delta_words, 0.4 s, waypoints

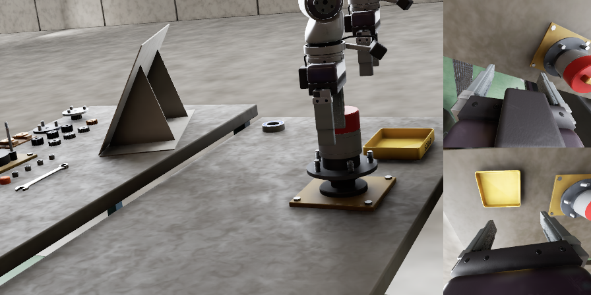R 290 305 1615, 0 100 0, -31 0 -95, 94. L 151 340 1246, 0 100 0, 31 0 95, 94. Base. Camera 520, -3 27 96, 99 12 0

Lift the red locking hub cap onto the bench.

R left 6 down 6 away 4 tipnear 4 cw 18 tipright 7 close 34 L right 7 up 48 away 37 B500500500
